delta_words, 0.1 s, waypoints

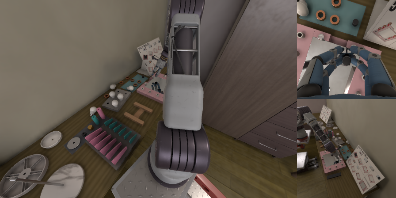R 60 481 786, -38 92 9, 23 0 97, 18, tips 18 -18 146, 18 17 146, -18 18 147, -18 -19 147. Base. Camera 571, 0 72 70, 100 0 0

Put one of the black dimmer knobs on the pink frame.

R right 67 down 1 near 11 tipaway 0 open 1t500500500i500500500m500496498r500504499 B500500499
